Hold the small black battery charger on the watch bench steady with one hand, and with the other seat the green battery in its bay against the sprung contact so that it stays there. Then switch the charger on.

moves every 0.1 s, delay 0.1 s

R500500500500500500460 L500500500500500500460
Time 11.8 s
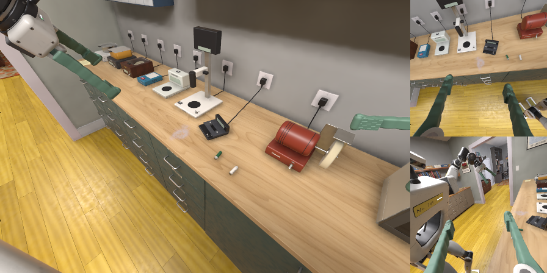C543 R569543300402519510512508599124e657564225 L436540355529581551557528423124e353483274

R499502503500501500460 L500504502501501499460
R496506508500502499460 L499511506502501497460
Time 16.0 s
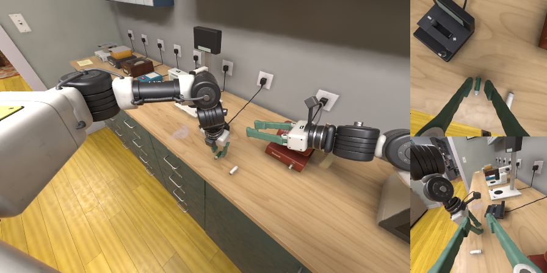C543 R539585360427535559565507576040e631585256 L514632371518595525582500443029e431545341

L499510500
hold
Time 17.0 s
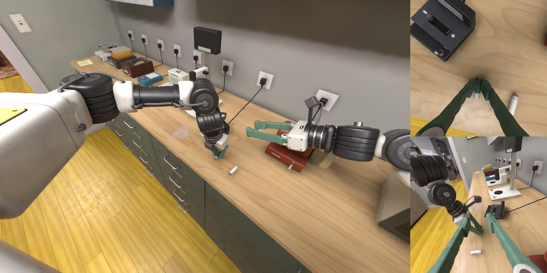C543 R539585360427535559565507576040e631585256 L514635372518595525582500443013e431547341

hold
hold
R500500500500500500460 L500496501500498500500
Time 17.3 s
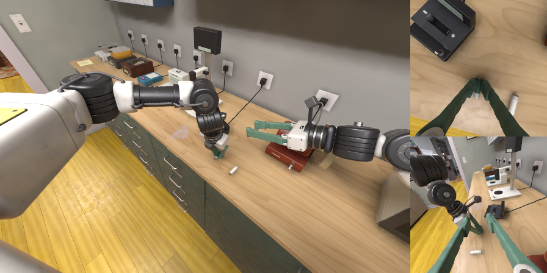C543 R539585360427535559565507576040e631585255 L514635371518595525582500443012e431547341

L500492502500495500500e505489501
L500485504500491500500e508479502
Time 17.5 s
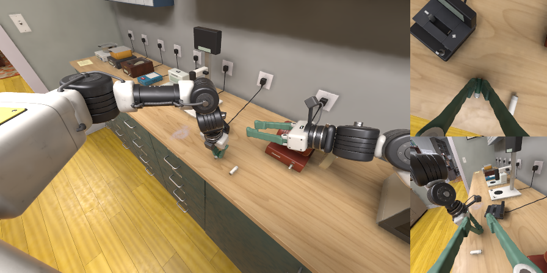C543 R539585360427535559565507576037e631585255 L514633372517595526584500446012e431545341

R500501501 L499480508500487500500e511473502
R498504505500502500500 L498478513501484501500e514469500
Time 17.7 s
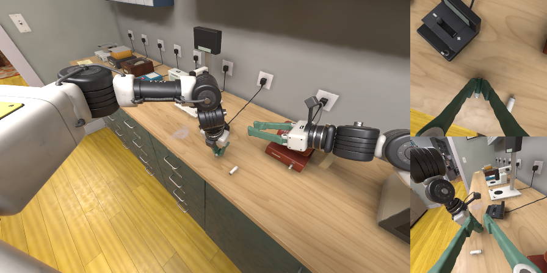C543 R539585360427535559565507576004e631585256 L514628374514595528590499457012e433539342

R495508510499504499500 L497478519501483500500e516467499
R491516518499506499500 L497481525501483500500e516467497
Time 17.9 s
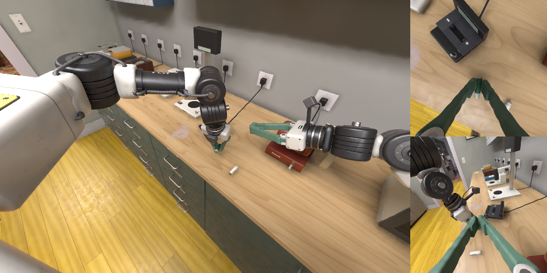C543 R538587362429536560567507574000e629586257 L513624377511595530594500466012e436532342

R488524526499509498500 L495485528501483500500e516478497
R485527532500511498500 L497486531503483499500e515487497
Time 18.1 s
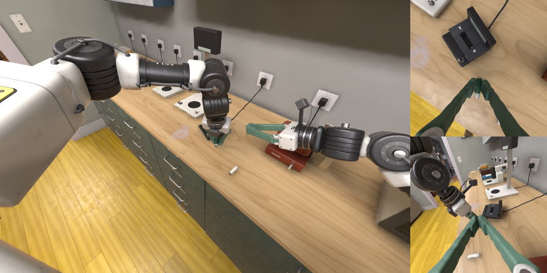C543 R535592368433537564571507570000e625588259 L512621383507595532597500478012e440527341

R484530534500511498500 L496491532503483499500
R484530536500511498500 L496492534503483499500
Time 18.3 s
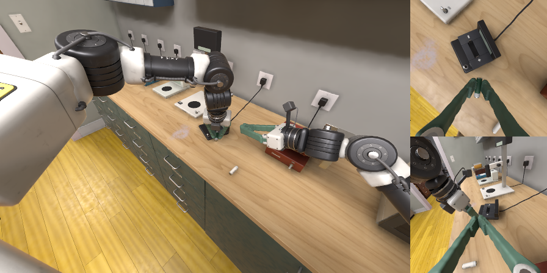C543 R532598375438538569576506565000e619592261 L511619390504594534600499490012e443526341

R484531536500512498500 L495495534503483499500
R484531535500513498500 L496499533504483499500
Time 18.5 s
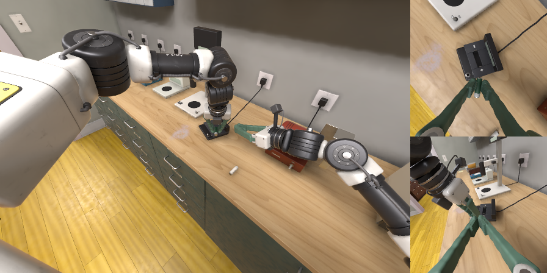C543 R528604382444539573581505558000e612594264 L510618397500593536600499503012e447526340

R484531535500513497500 L496502532504483498500
R484531535500513497500 L496506529505483498500
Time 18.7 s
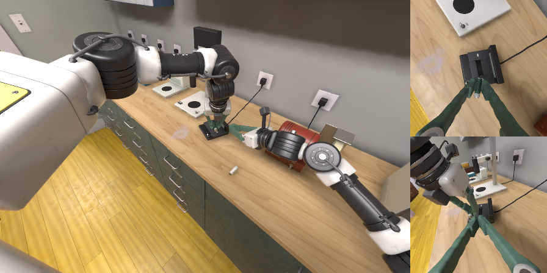C543 R524611390452540578586504551000e604596267 L509618404497593538599497515012e452528339

R484530535500514498500 L497509526505484498500
R486527531501515498500 L498511521505485498500
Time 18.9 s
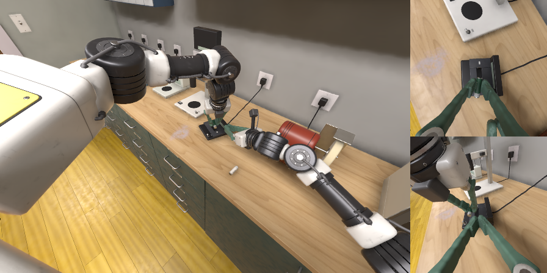C543 R520619399462541583591503541000e596597270 L508620411493591541595495530012e457531338

R489523525501515498500 L498511516504487498500
R494518516501511498500 L498510510503490499500
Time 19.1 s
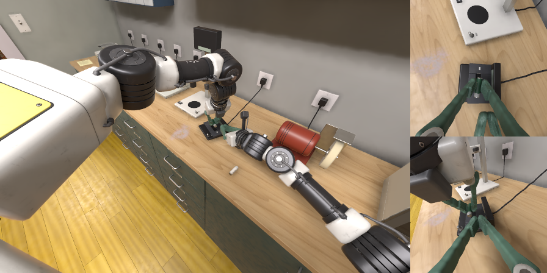C543 R518622403469541586594501533000e588598273 L508622413490590542593493537012e462534336

R497514508501507499500 L499506505503494499500
R500511503 L500504502502497500500
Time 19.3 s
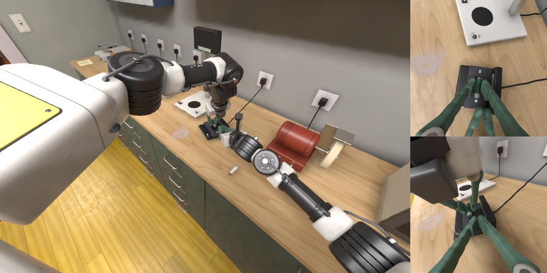C543 R517625405474541587596500529000e584598273 L507624414489590543591492541012e464535335

R500509501
R501505501
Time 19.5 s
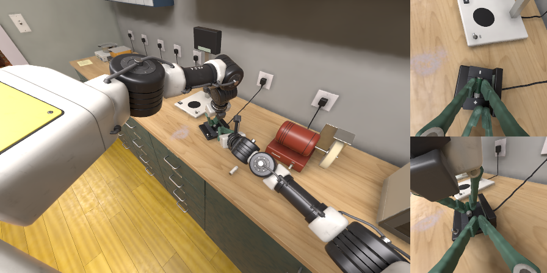C543 R517627405475540588596500528000e583598273 L507624415488589543590492542012e465536335

hold
R500504500
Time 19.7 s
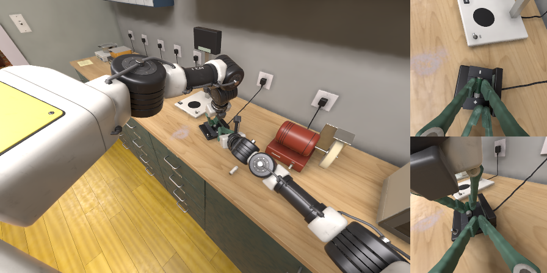C543 R517627405475540588596500527000e583598274 L507624415488589543590492542012e465536335

hold
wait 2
L500502500
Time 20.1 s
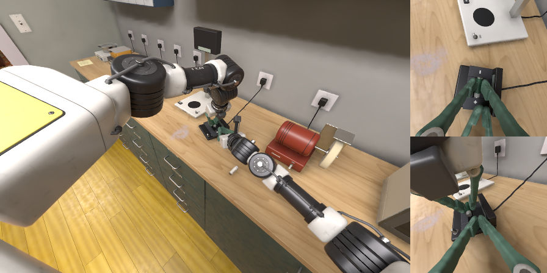C543 R517627405475540588596500527000e583598274 L507624415488589543590492542012e465536335

L501505500
L501507500
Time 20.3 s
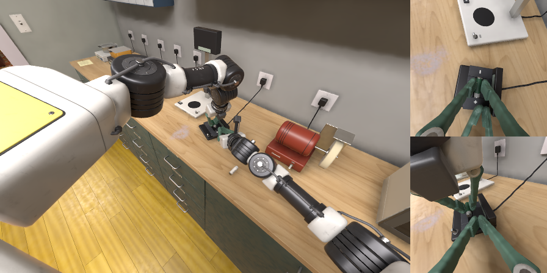C543 R517627405475540588596500527000e583598274 L508625415488589543590492542012e465536335

L501507500
L500507500
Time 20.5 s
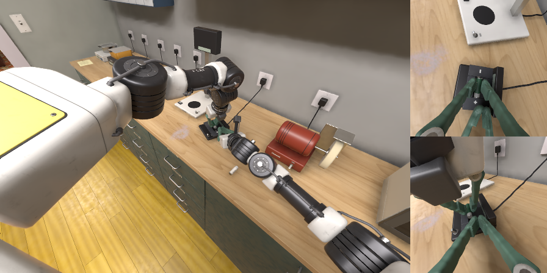C543 R517627405475540588596500527000e583598274 L508626415488589543590492542012e465537335

L500507501
hold
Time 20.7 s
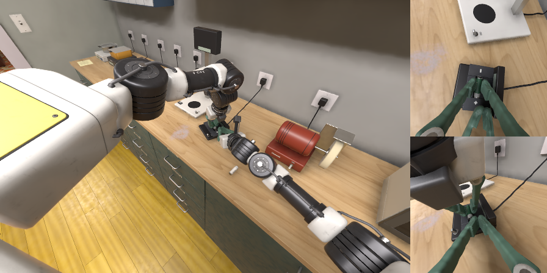C543 R517627405475540588596500527000e583598274 L508628415488589543590492542012e465538335

hold
hold
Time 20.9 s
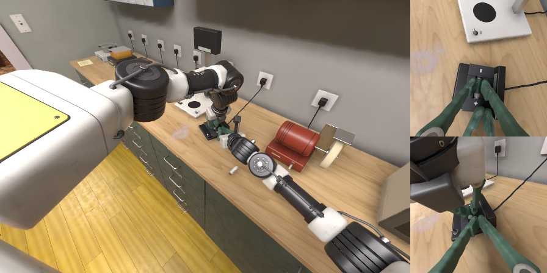C543 R517627405475540588596500527000e583598274 L508628415488589543590492542012e466538335

hold
hold
L500501501
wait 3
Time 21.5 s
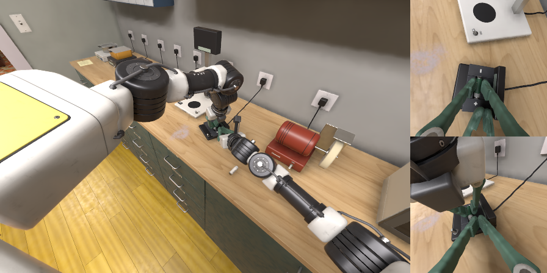C543 R517627405475540588596500527000e583598274 L508628415488589543590492542012e466539335

L500500501500500500510
L500500501500500500509
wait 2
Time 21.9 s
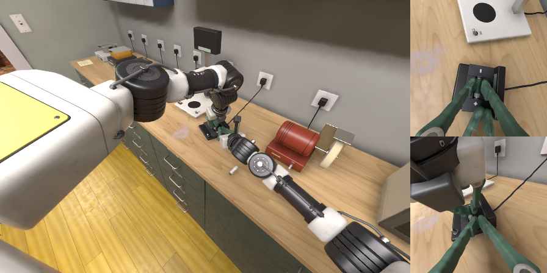C543 R517627405475540588596500527000e583598274 L508628415488589543590492542021e466539335

hold
hold
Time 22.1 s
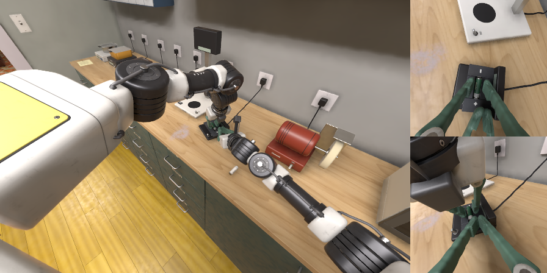C543 R517627405475540588596500527000e583598274 L508628415488589543590492542021e466539335

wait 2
L500498500496501496500
L501494500492501492500
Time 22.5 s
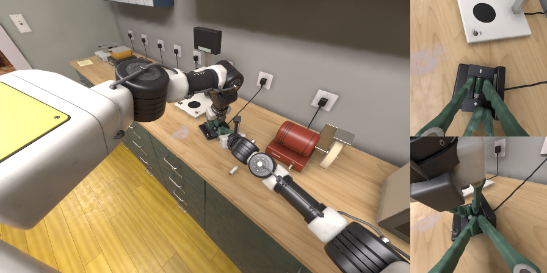C543 R517627405475540588596500527000e583598274 L508628415490590542591491541021e464538335

L501492502489502489500
L502494501488502488500
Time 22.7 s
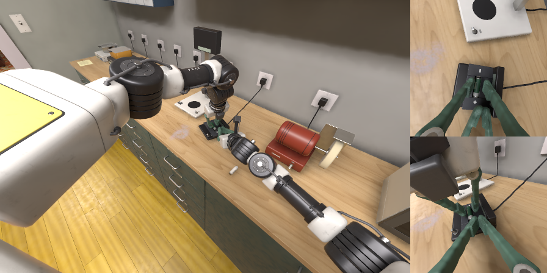C543 R517627405475540588596500527000e583598274 L508626415500594533590486541021e463537336

L502496501488502487500
L503499500488502488500e512502495
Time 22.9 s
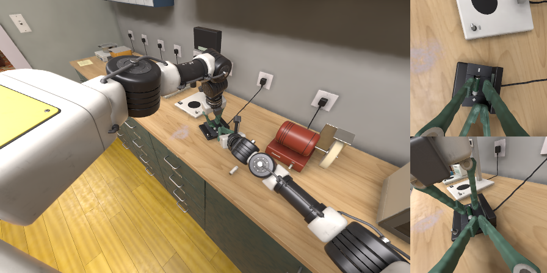C543 R517627405475540588596500527000e583598274 L509625415510596525589480542021e462537336

L503500501490502489500
L504497502492502491500
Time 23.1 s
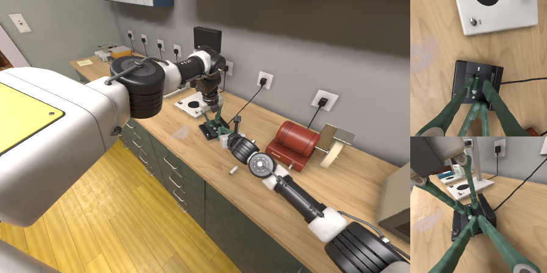C543 R517627405475540588596500527000e583598274 L509625415515597519588478542021e466537335

L502497502494502493500
L501498500496501496500
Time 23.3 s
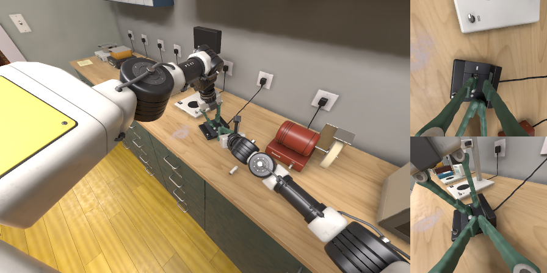C543 R517627405475540588596500527000e583598274 L509624415522597514587474541021e467538334

hold
hold
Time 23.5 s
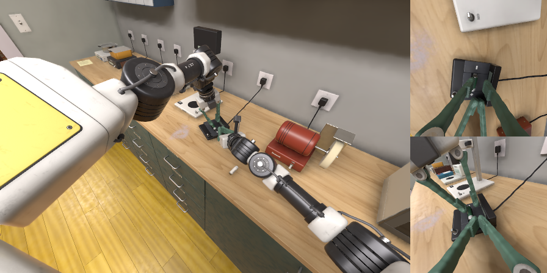C543 R517627405475540588596500527000e583598273 L509624415522597513587474542021e467538334

L501501501
hold
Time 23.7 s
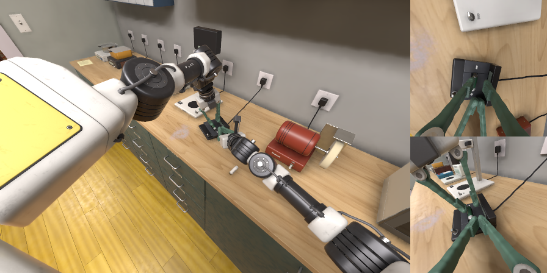C543 R517627405475540588596500527000e583598274 L509624415522597513587474542021e467538334

hold
hold
L500501500500500500479
